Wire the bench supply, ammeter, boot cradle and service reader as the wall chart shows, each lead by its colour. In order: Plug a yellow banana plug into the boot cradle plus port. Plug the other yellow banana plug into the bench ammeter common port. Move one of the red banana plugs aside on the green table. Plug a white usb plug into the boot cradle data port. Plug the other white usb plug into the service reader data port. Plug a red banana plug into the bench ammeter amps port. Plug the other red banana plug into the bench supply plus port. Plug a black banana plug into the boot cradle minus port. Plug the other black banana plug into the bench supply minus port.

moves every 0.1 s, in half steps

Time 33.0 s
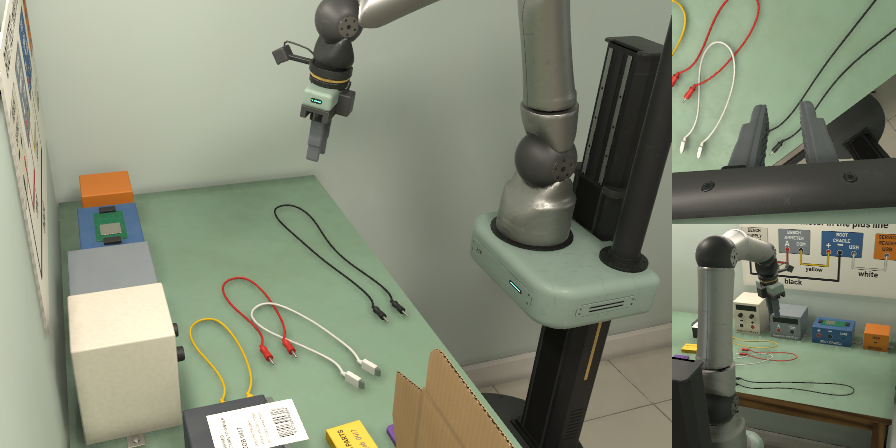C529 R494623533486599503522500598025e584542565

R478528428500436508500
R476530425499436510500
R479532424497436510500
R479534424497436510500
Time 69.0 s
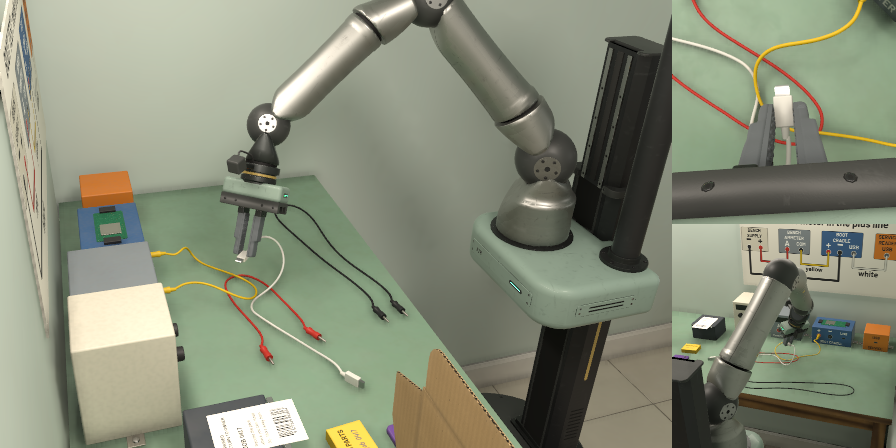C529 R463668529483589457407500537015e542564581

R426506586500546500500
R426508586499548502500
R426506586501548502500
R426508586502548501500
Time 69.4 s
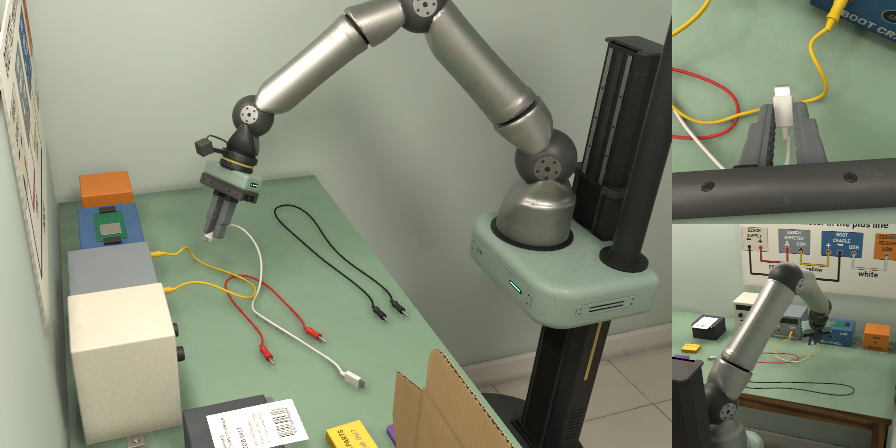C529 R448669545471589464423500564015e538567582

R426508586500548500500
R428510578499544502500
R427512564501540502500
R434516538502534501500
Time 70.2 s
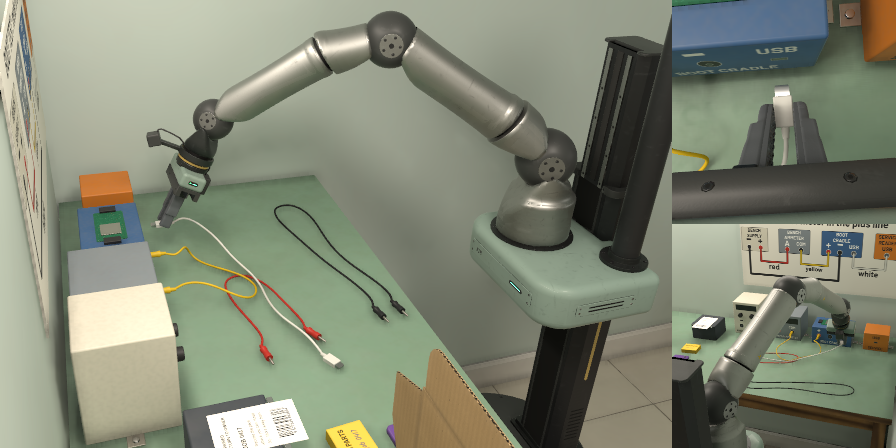C529 R420675565457589484465500594015e526582575

R495502497500502500500
hold
hold
hold
R498500499
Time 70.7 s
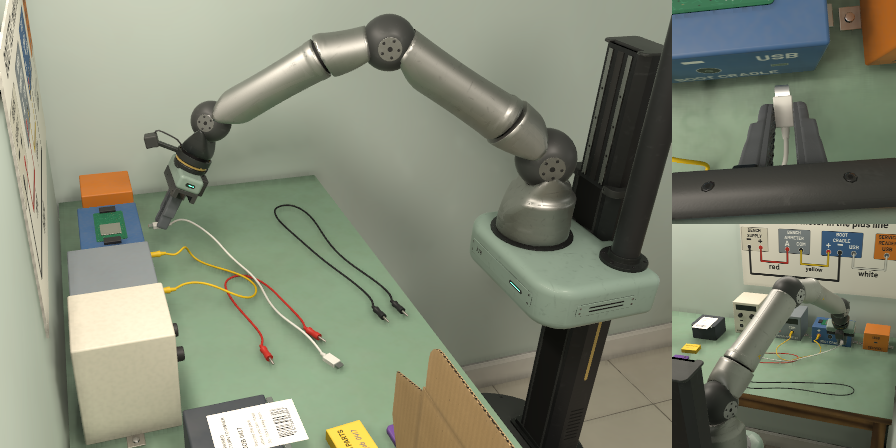C529 R419675565456589484466500594015e525582574

R494500498
R490500497
R491500496499500498500
R489500495
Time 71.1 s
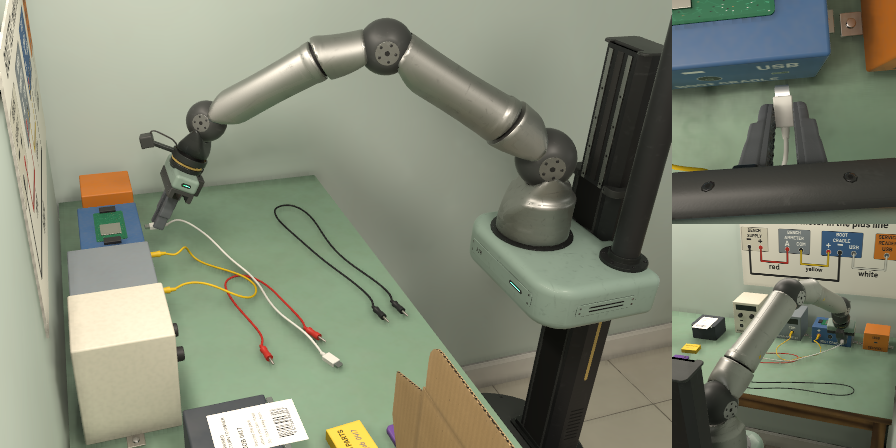C529 R417675564457589484466501594015e524584574

R489500495
R489500495
R490500497
R490500497
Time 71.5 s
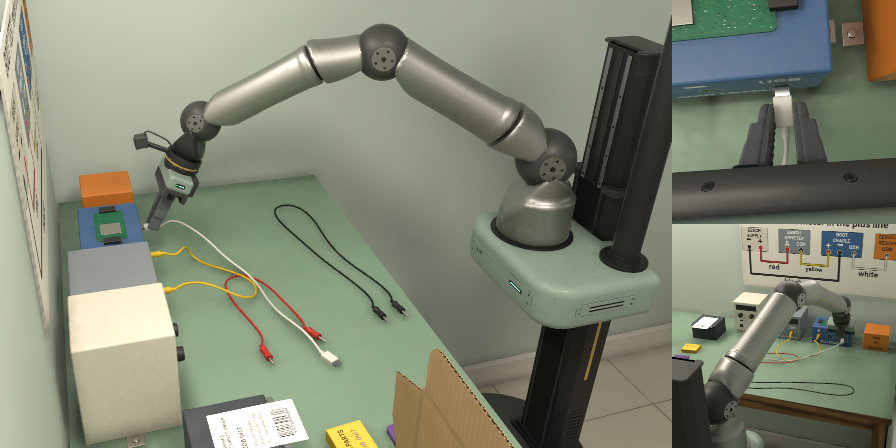C529 R414675563457589484466501594015e523587573

R488498497
R486500496
R485500496
R483500493
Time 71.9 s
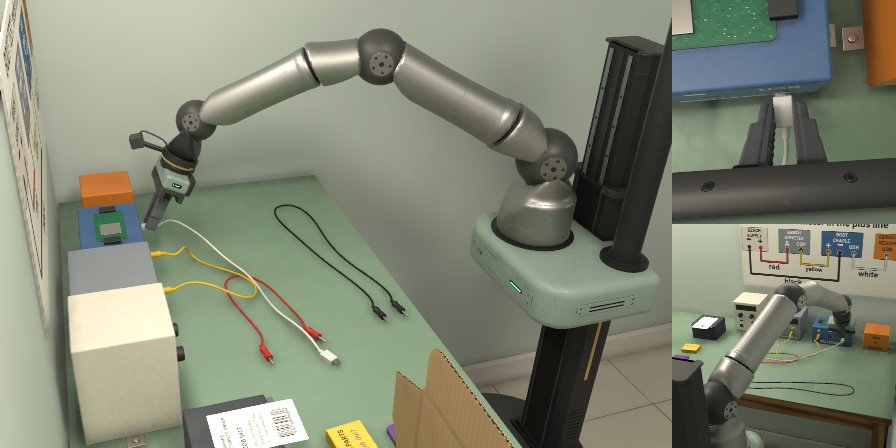C529 R413675563459590484466501594015e521589573

R481500493
R481500493
R479500492
hold
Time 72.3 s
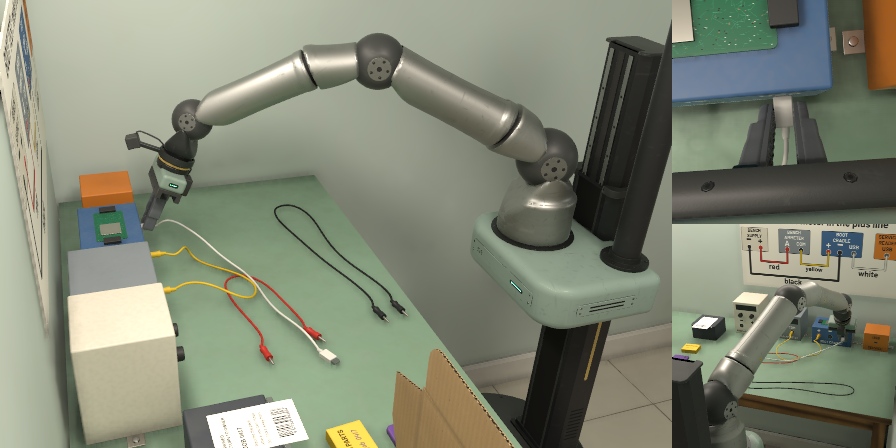C529 R412675562460590484466501594015e520591572

R498502499499500504500
hold
hold
hold
hold
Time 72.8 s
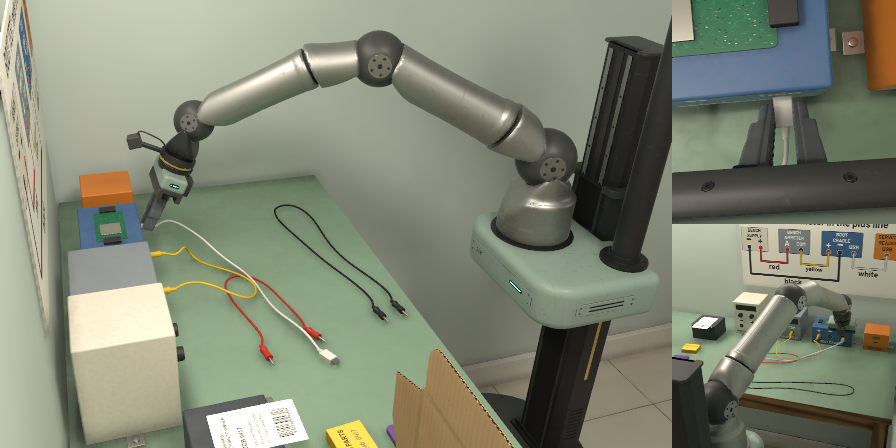C529 R412675562458590484466501594015e521590572

hold
R496500499499500504500
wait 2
R500500500500500500500
hold
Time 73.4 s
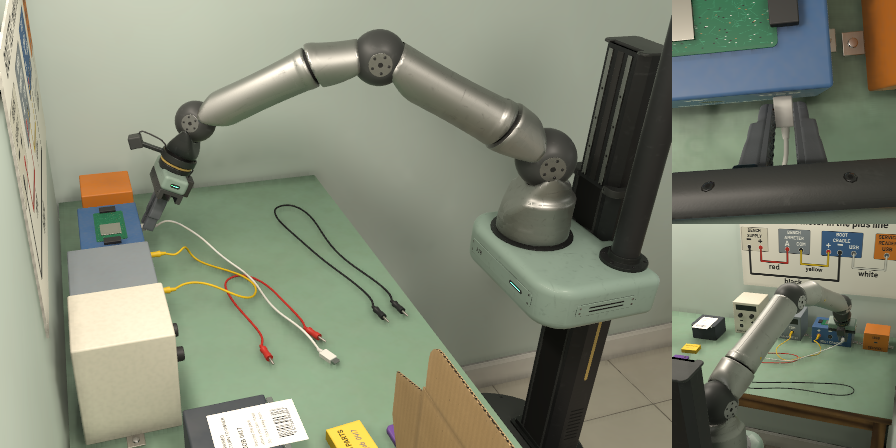C529 R412675562457589484466501594015e521589573

hold
hold
R500500500500500500511
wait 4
R504496501500498500500
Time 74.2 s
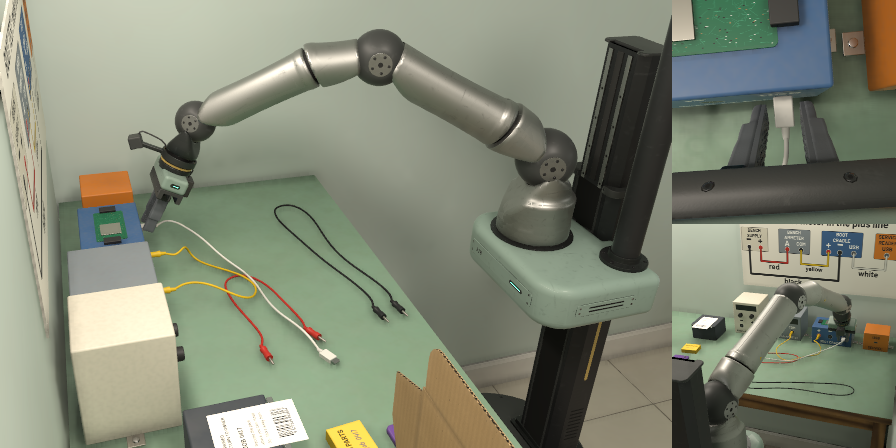C529 R412675562457589484466501594026e521589573

R510488503500494500500
R524474504499486502500
R540464504500478500500
R556460484502466501500
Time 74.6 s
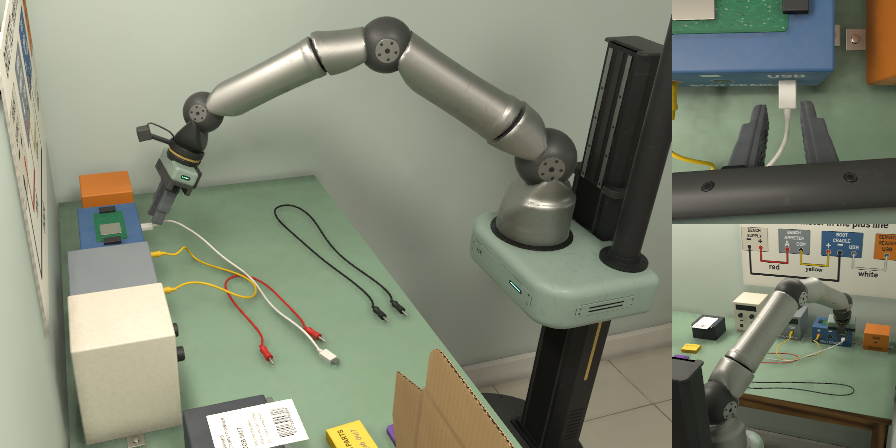C529 R418670563459589480457501590026e525583577

R568468454502454499500
R574478431501448498500
R575486420501446498500
R574490414501446498500
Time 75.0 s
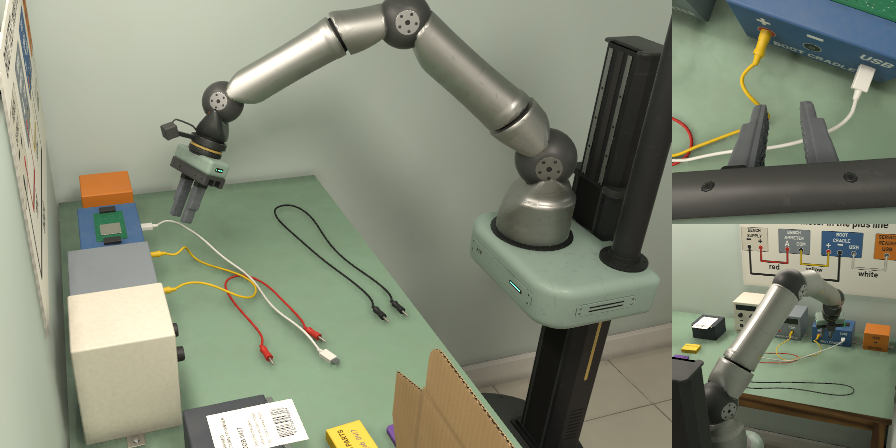C529 R431665553467589468430500572026e533573581

R575492412501446498500
R576494415501444498500
R576494415501444498500
R576496417501444498500
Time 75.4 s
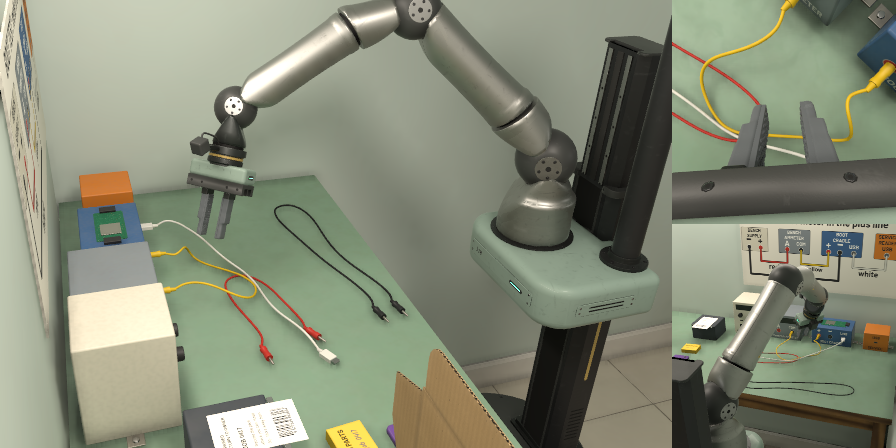C529 R449663534483590459407500537026e536569580

R576498417502444499500
R576502417502444501500
R578504417500442500500
R577506419501442498500
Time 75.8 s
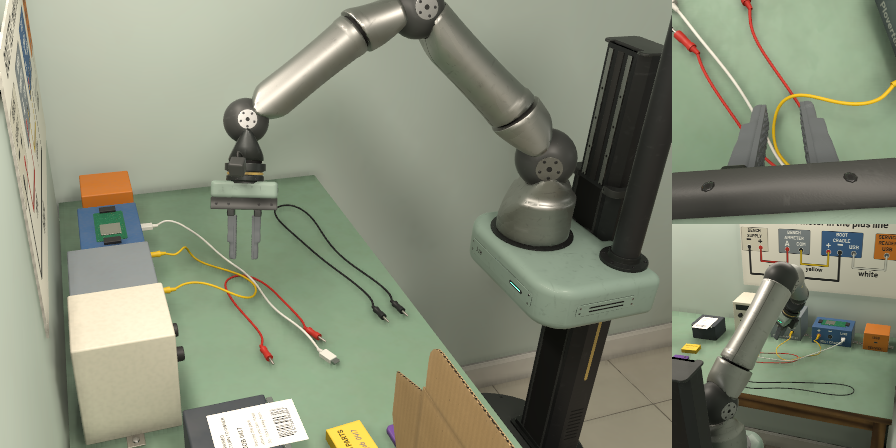C529 R468663514504590457401499488026e537568577

R575508420502444499500
R575510418502444501500
R577512421500442500500
R574514424500444500500
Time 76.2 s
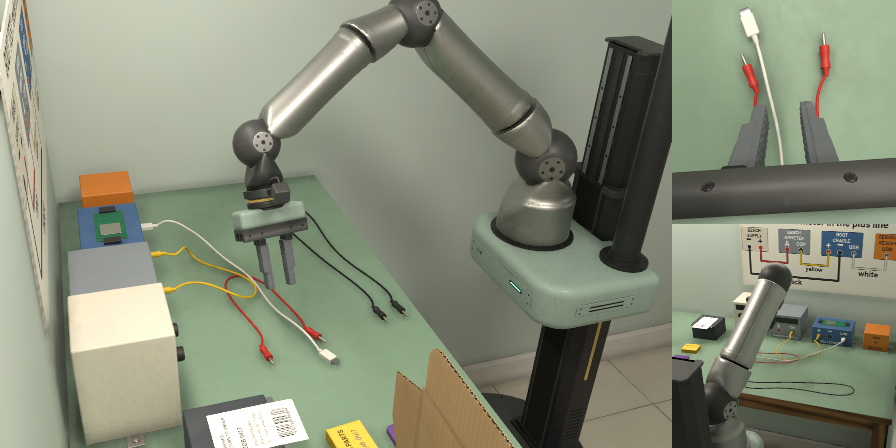C529 R485665496522591464415500447026e534571569

R569514427500448500500
R559520439500456500500
R548528453502466501500
R533524469500478500500
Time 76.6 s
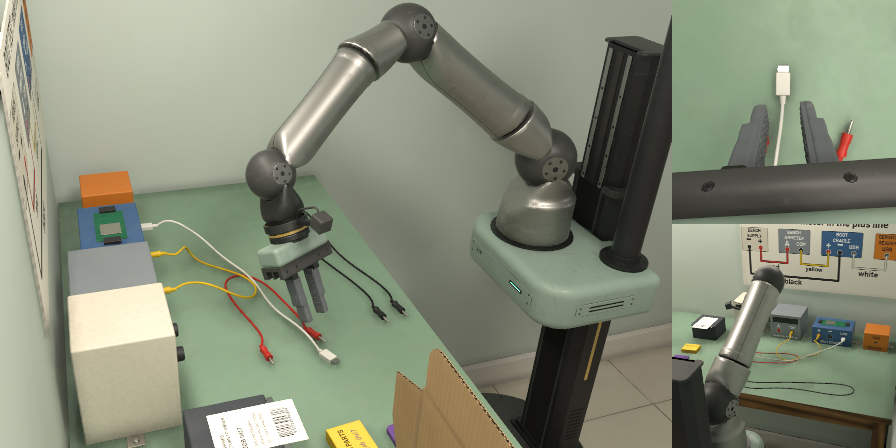C529 R498669484532591473436500423026e532575560

R519518482500490500500
R508510494500496500500
R503504497
hold
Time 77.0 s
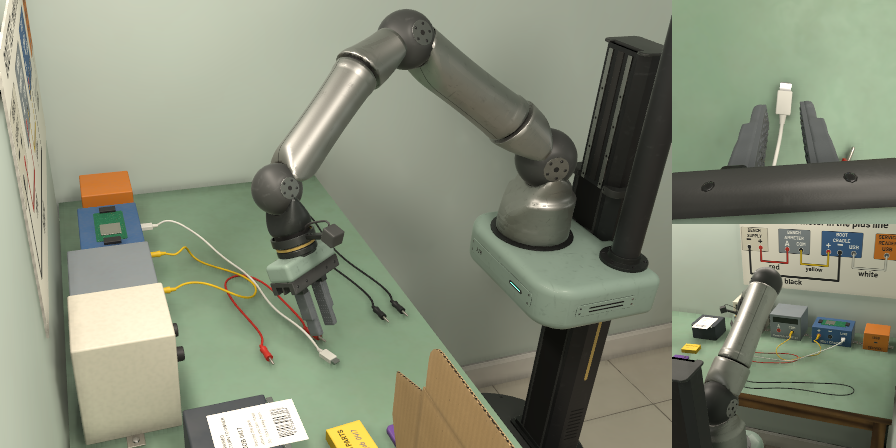C529 R502672481534591476442500418026e531577558

hold
R502516499495512495503
R505532497492522490500
R507546498491522487500
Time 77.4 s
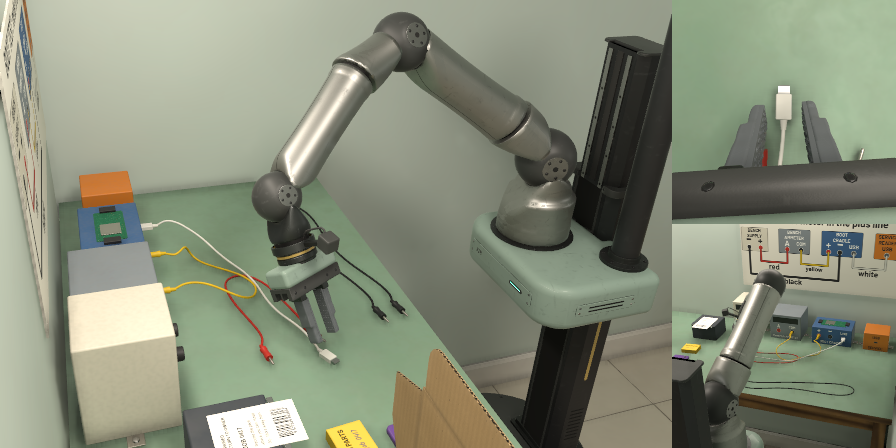C529 R502677480536588469434500425029e529578560

R507550496490520489500
R505540497
R502522499498504499500
R501508498
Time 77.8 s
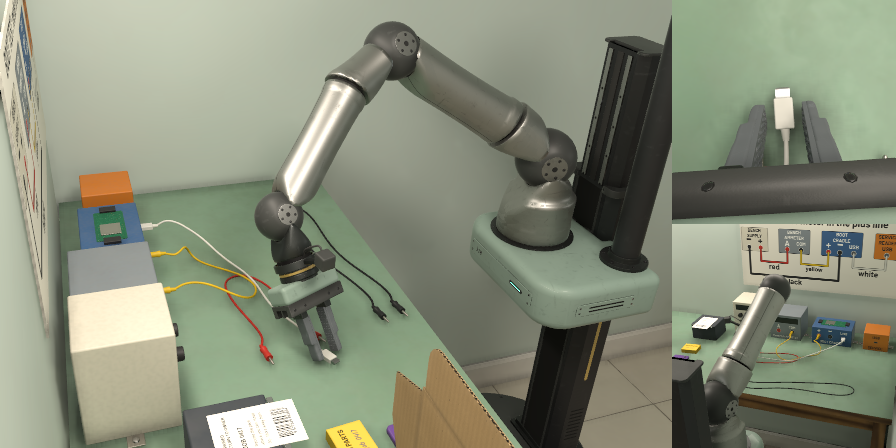C529 R503684479536586463429500430029e526583562

hold
hold
R500500500500500500471
hold
hold
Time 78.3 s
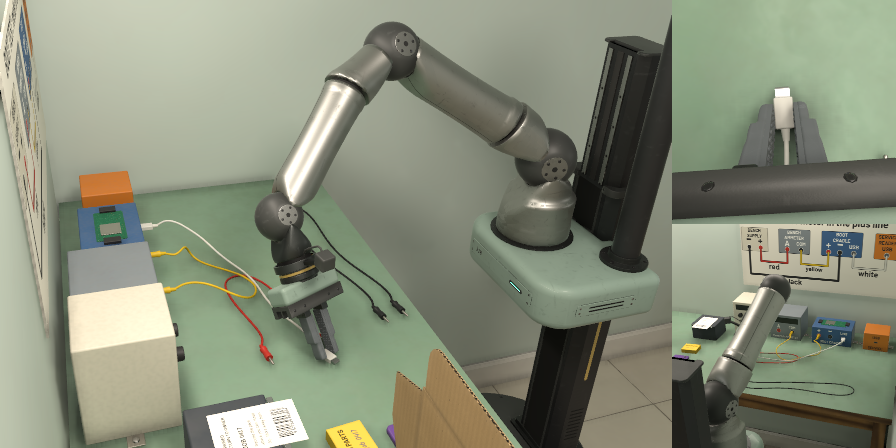C529 R503684480536586463429500430015e526583562

hold
R500498500
R500490500500502500500
R498478499500508500500
R498458501500516500500
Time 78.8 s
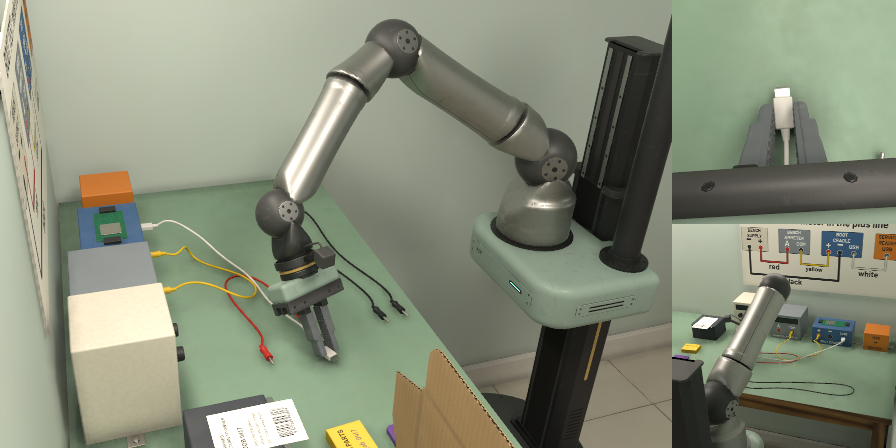C529 R503682479535586462427500432014e527581562

R492442508500522500500
R475446533500530500500
R455460561500536500500
R441476582501538498500e525470546
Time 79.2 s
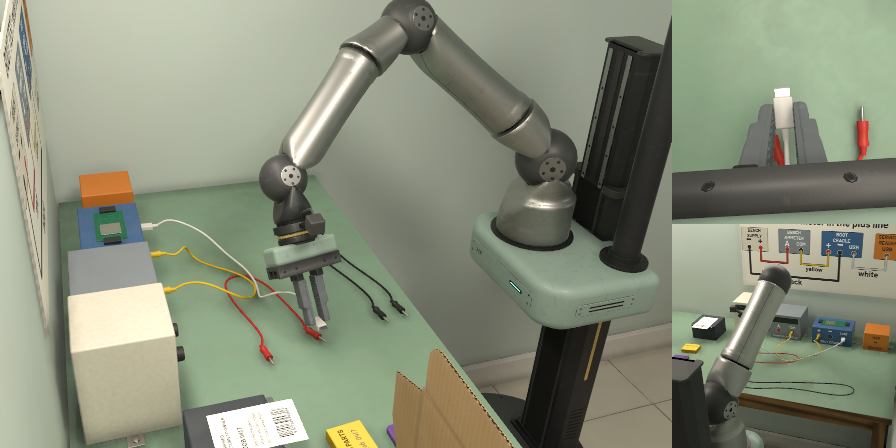C529 R497671487526586456414500450014e533572569

R435486588501538498500
R433492590500538500500
R434494592500538500500
R434494592500538500500
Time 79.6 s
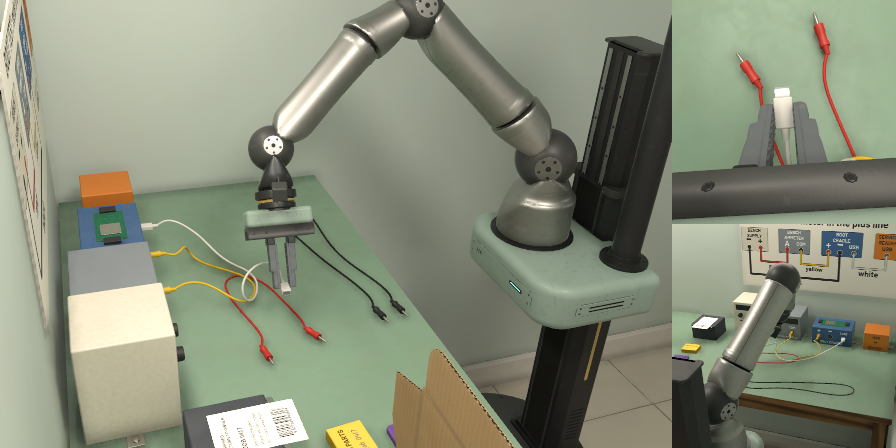C529 R484669504514586450404500473015e537568579

R434492592500538500500
R436494595499538502500
R434496594499538502500
R434498594502538501500
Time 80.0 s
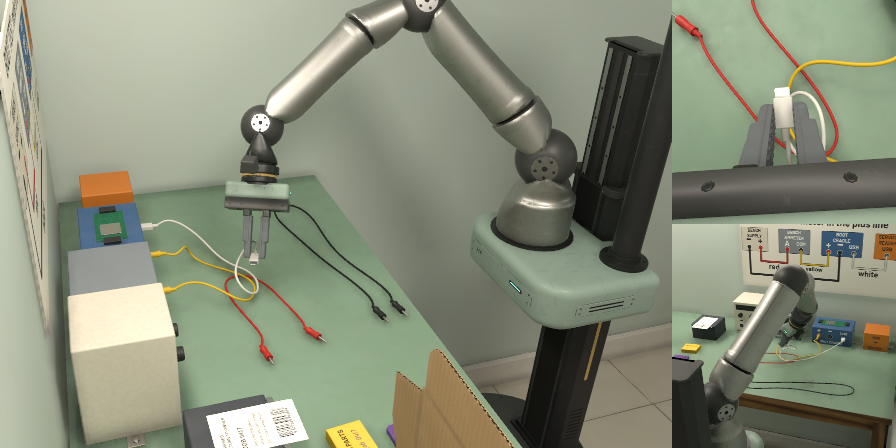C529 R468667527497585448400500506015e539568588

R434500594502538501500
R434500594500540500500
R436500595500540500500
R436502595500540500500
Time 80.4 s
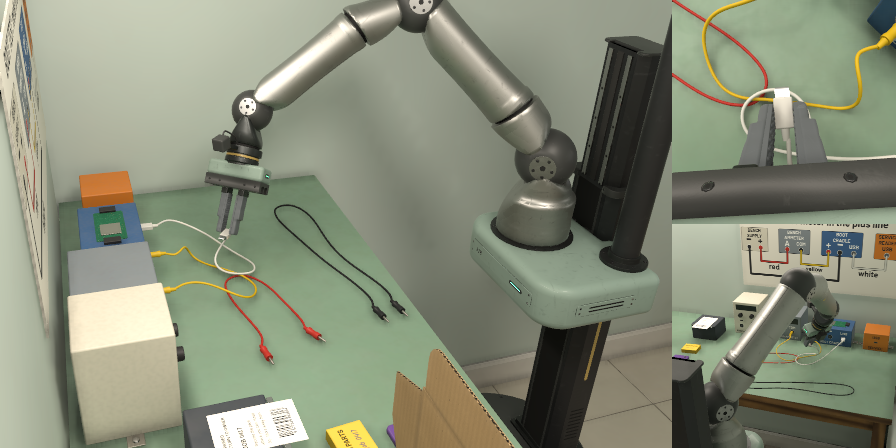C529 R454667545484586451405500532015e538569593

R433504596500540500500
R433506596500540500500
R436506595501540502500
R437506597501540502500
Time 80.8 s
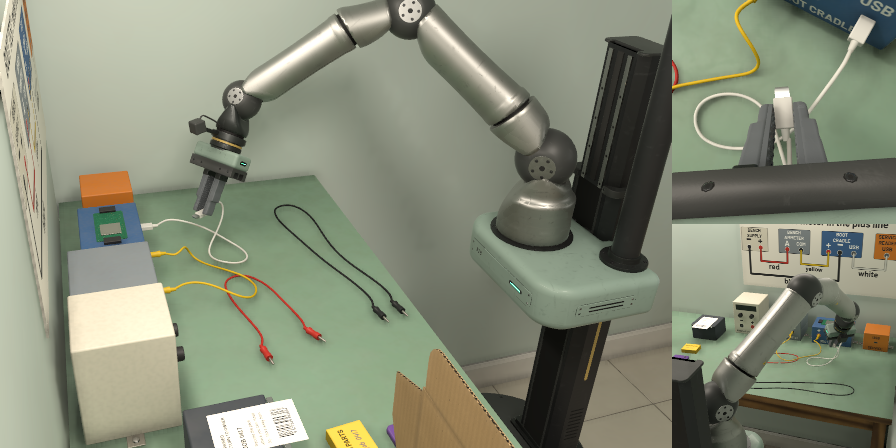C529 R438668568468586459422500562015e535574596

R435508597500540500500
R435508597500540500500
R436508595501540502500
R434510584501540502500
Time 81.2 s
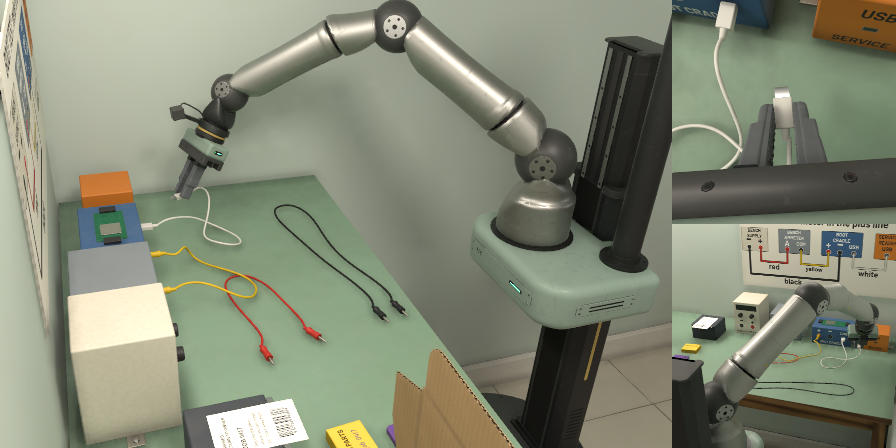C529 R423670590457586471444500583015e530582598

R435514566500536500500
R441518534500528500500
R449518505501518502500
R463514492501512502500
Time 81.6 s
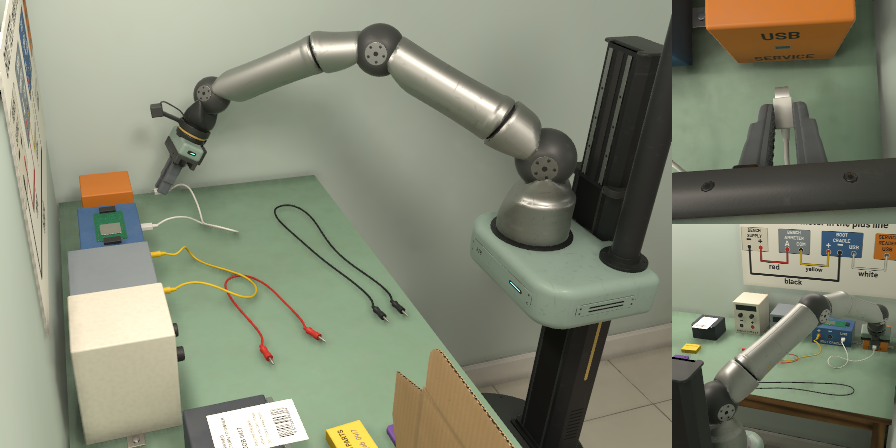C529 R411673599453586480462501592015e522593595

R477510494
R491504496500502500500
hold
hold
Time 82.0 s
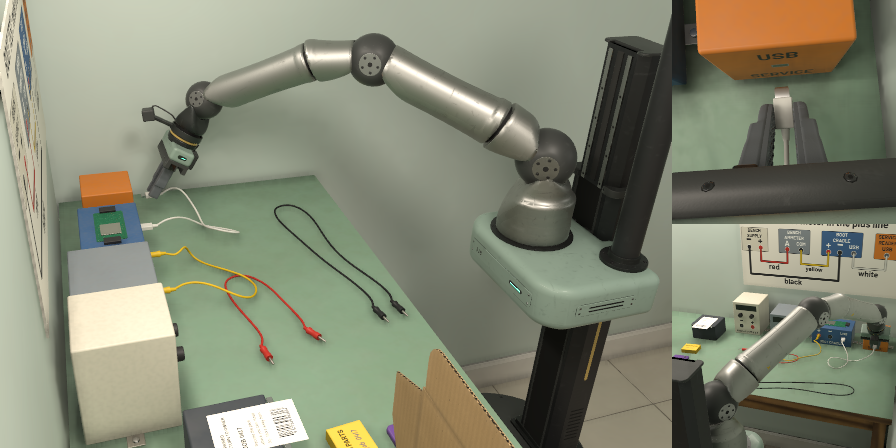C529 R407675597451586482466500594015e520596593

hold
hold
R494500498
R490500497
R488502497
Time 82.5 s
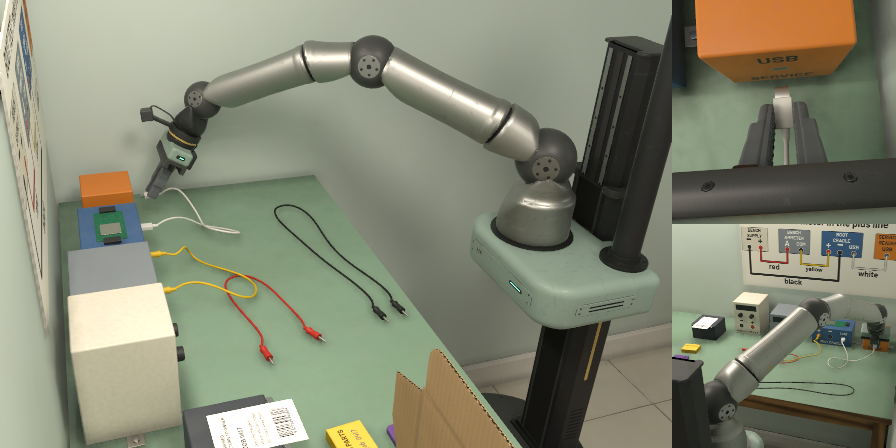C529 R406675597451586482466500594015e520597593

R489500495
R489500495
R491500496
R491500496
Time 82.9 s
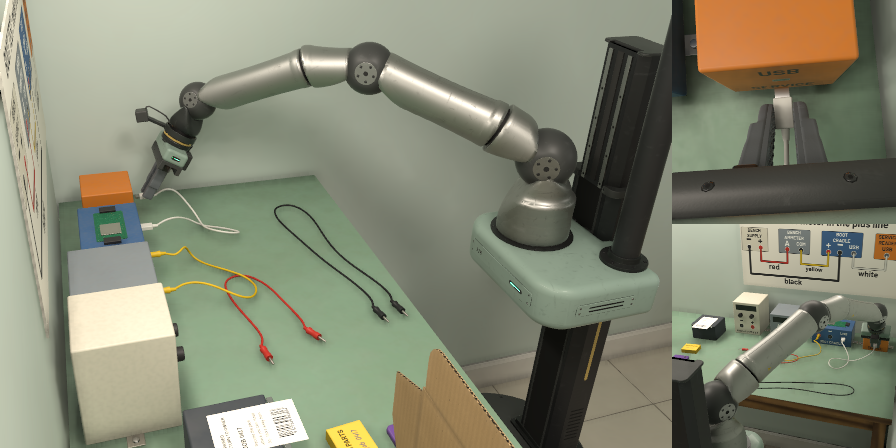C529 R404675596451586482466500594015e518600592

R489500495
R488500497
R488500497
R486500496500500500500
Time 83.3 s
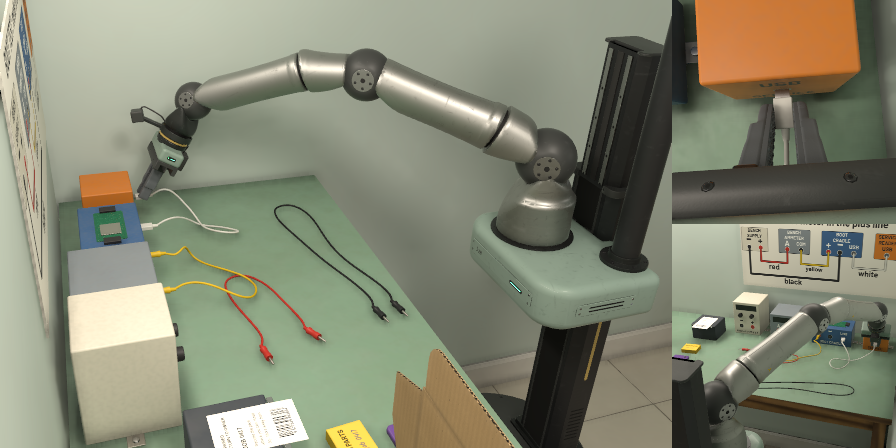C529 R402675595452586482466500594015e517603591

R485500496
R483500493
R481500493
R479500492
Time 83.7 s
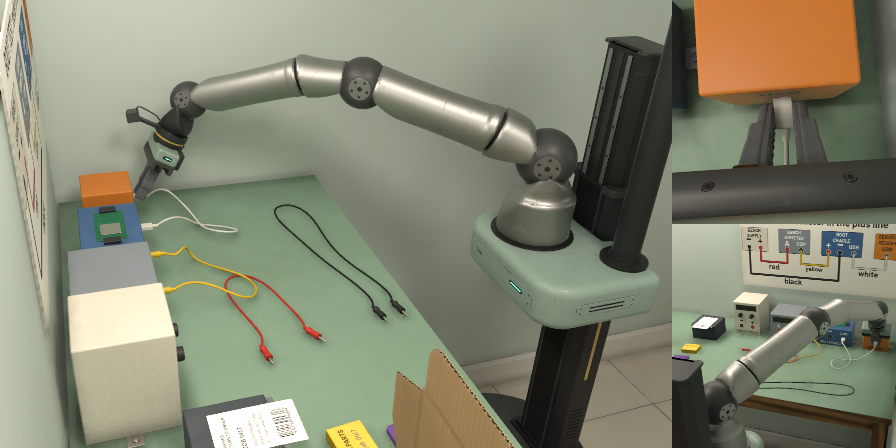C529 R400675595453586482466500594015e515607591

R481500493
hold
R498502499499500502500
hold
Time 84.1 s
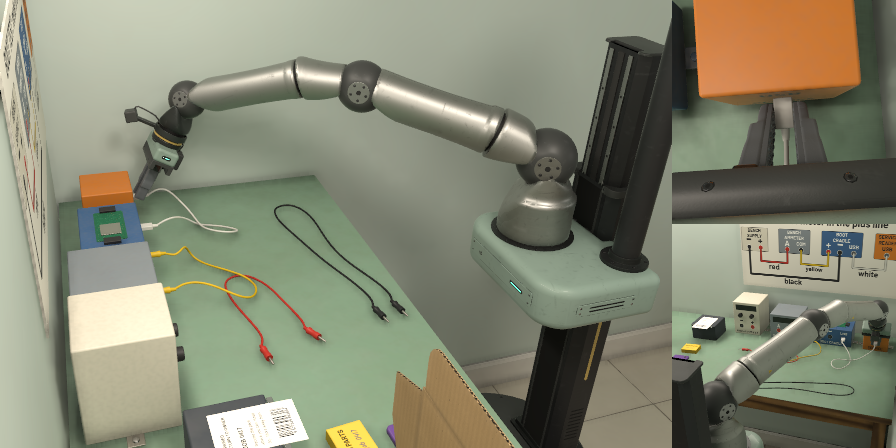C529 R400675595454587482466501594015e515608590

hold
R497502497499500502500
hold
hold
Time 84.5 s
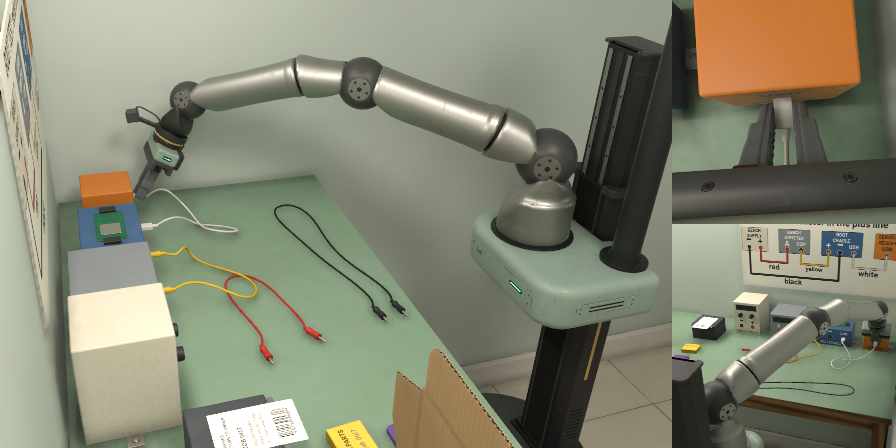C529 R400675595453586482466501594015e515607591

R497500497501500502500
hold
R497500497499500502500
hold
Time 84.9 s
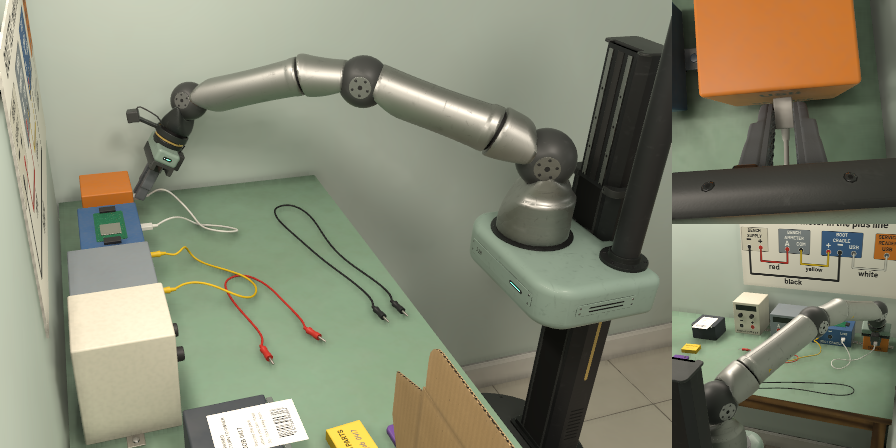C529 R400675595452586483466500594015e516606590

hold
R500500500500500500500
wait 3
R500500500500500500511
hold
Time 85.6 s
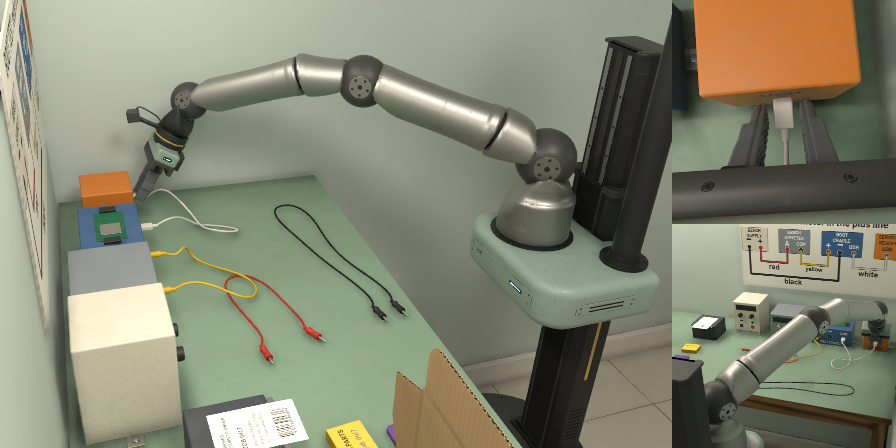C529 R400675595452586483466500594026e516606591

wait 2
R502498501500498500500
R506492502500494500500
R518480503500490500500
R534466505500482500500
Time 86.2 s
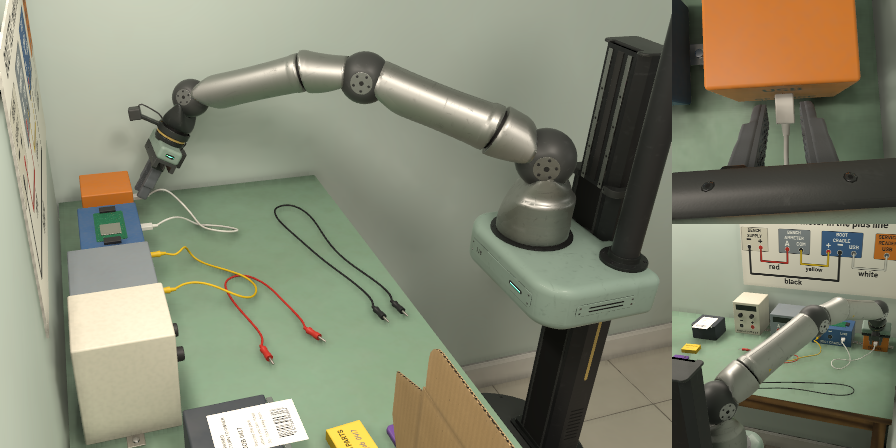C529 R401674595453586481463500593026e517603592

R548460492500474500500
R557466457501468498500
R562476423501464498500
R560484406501462498500
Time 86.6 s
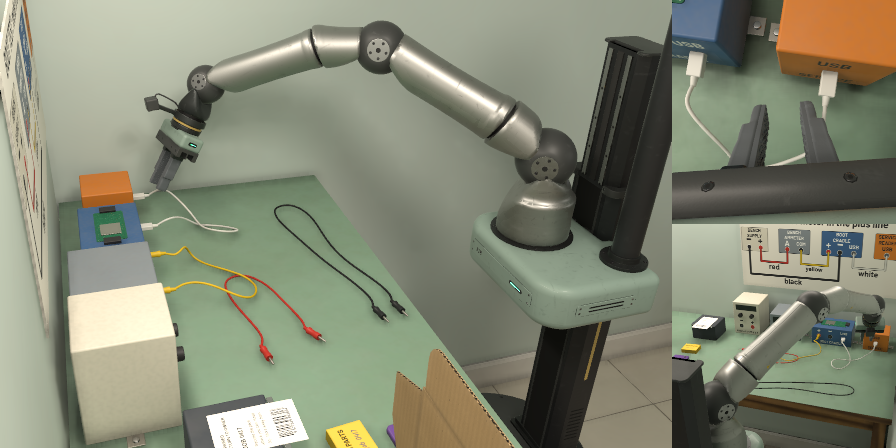C529 R414666586459586471442500581026e524588594

R557488403501462498500
R556490399502462499500
R556490399502464499500
R556492399501464496500
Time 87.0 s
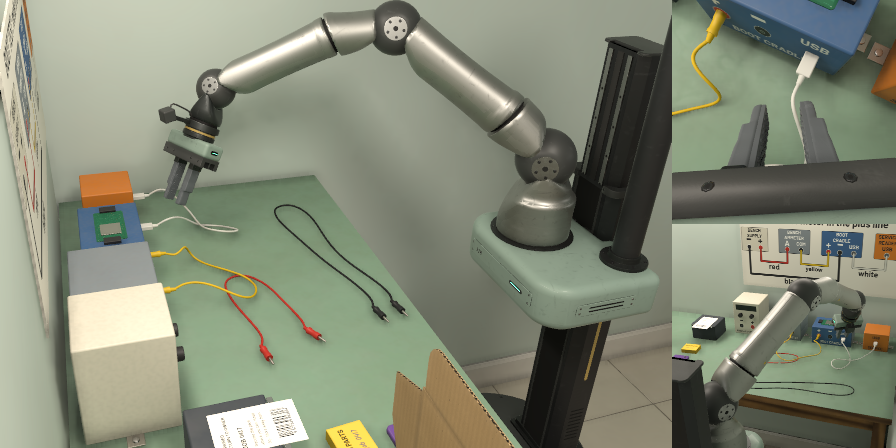C529 R427663565469587462421499562026e530579590

R556496399501462496500
R557496401502462499500
R557498401502462499500
R558498399501462498500
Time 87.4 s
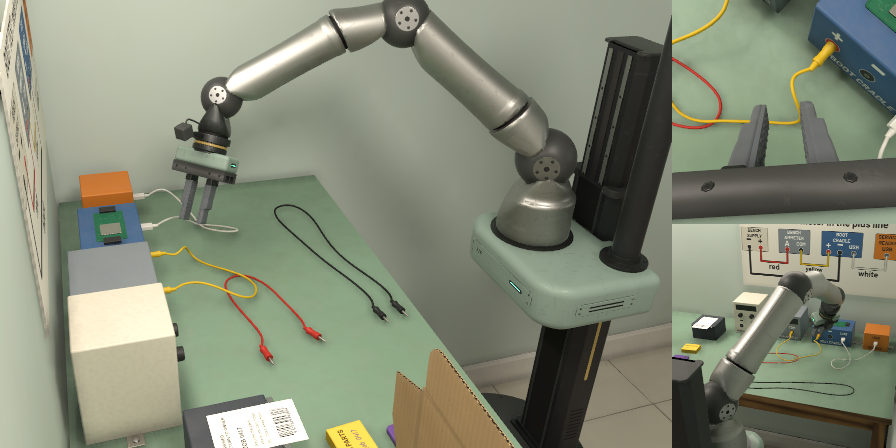C529 R438662546480588457408499540026e532574585

R555502401501462498500
R557502401502460501500
R557506401502460501500
R557508403502462499500
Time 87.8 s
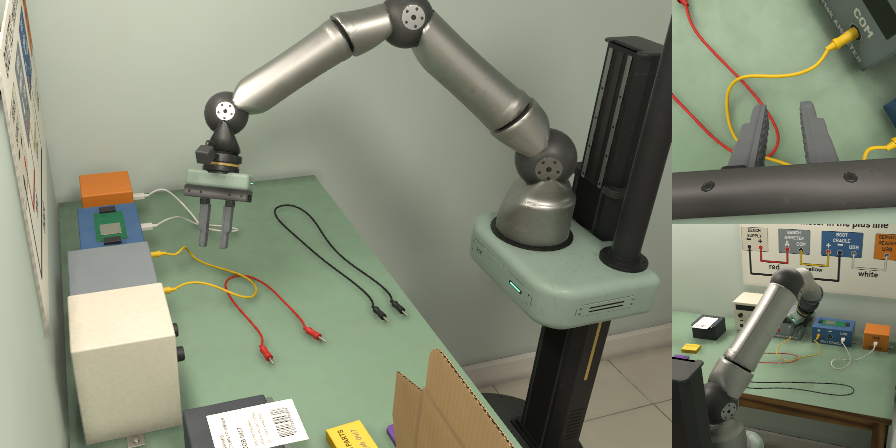C529 R453663521496589454400499507026e532573578

R557508403502462499500
R557508403502460501500
R557508403502460501500
R554512407502462501500
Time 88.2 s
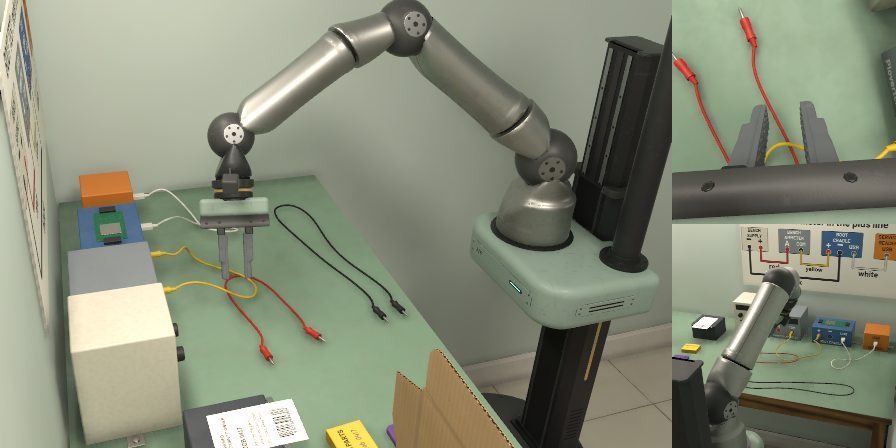C529 R466665500509590456403499477026e531575569

R551516416502466501500
R543524431500470500500
R532526449500476500500
R519522468500486500500
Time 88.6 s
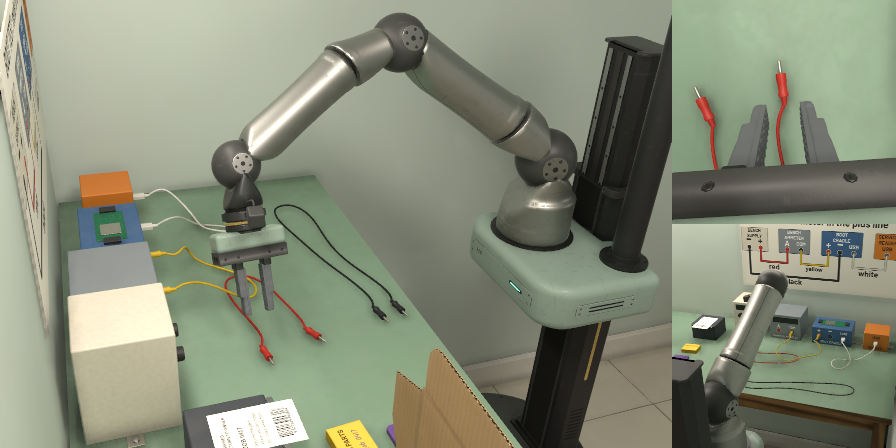C529 R476669485519590460410499455026e529579560

R512516485500492500500
hold
hold
hold
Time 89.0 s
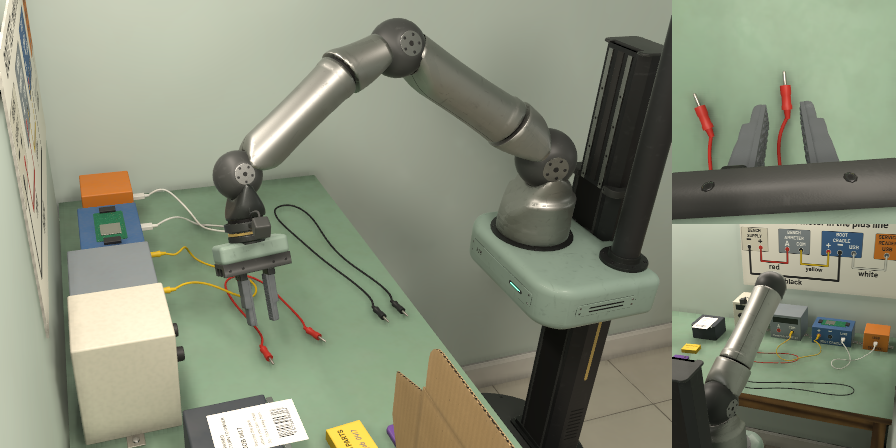C529 R478672483520590461412499452026e528581559

R502516494
R503536488
R504550485502500499500
R506552485
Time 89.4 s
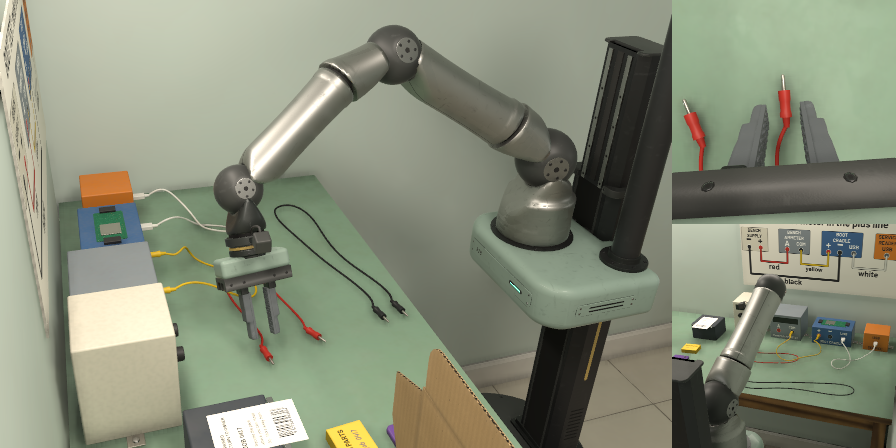C529 R478678480521590462412500452026e526584557

R504540491
R501524496
R500510500
R500504500
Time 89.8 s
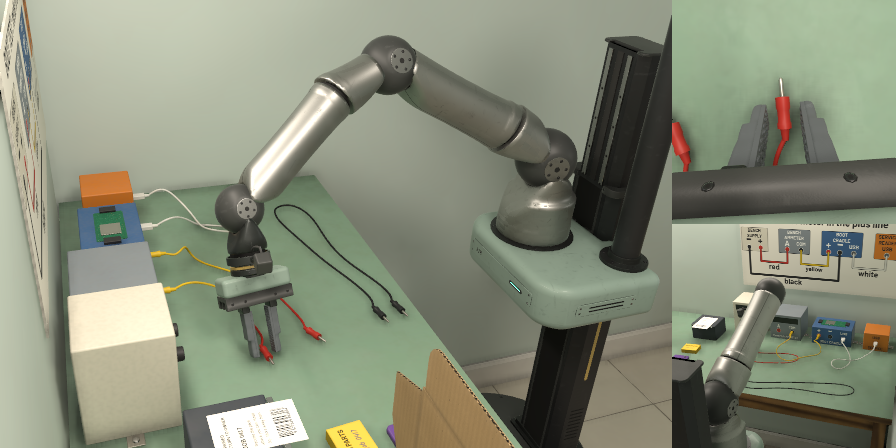C529 R479684479521590462412500452026e524587556

hold
hold
R500500500500500500474
hold
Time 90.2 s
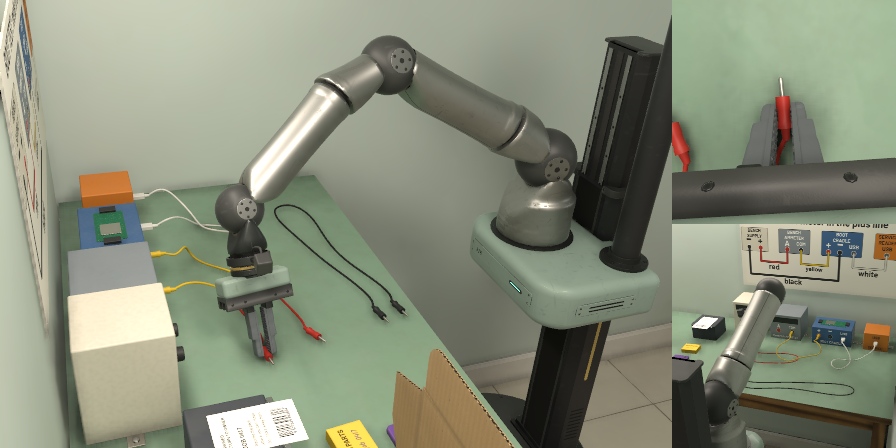C529 R479684479521590462412500452011e524587556

hold
hold
R500494500500502500500
R500486500500506500500
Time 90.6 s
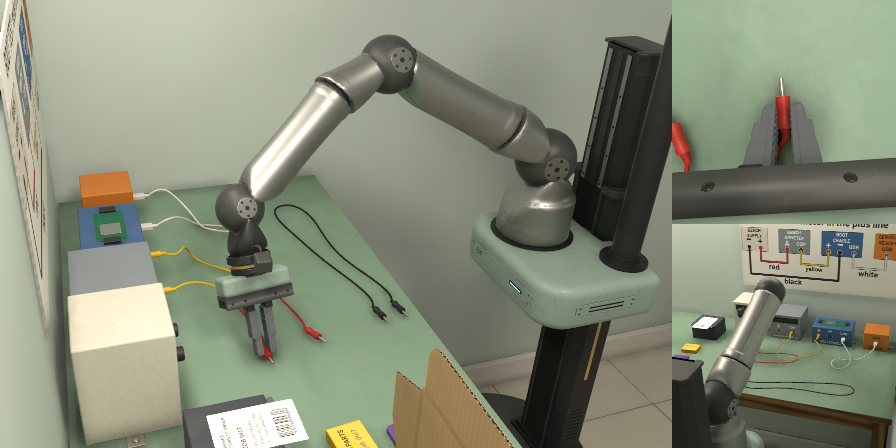C529 R479684479520590462411500453010e524587556

R498470499500512500500
R496450501500518500500
R488444505500534500500
R477452515500552500500
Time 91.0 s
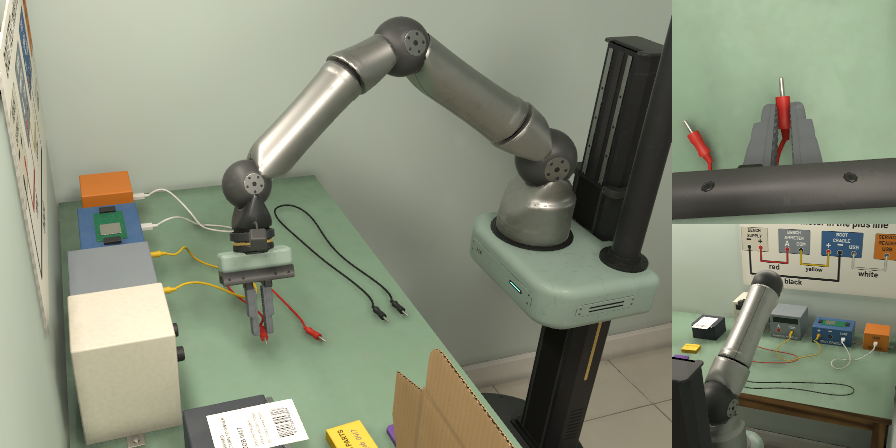C529 R477674480512590459404500473010e529580557

R469468523500560500500
R464482526500564500500
R462492527500564500500
R463496530499564502500
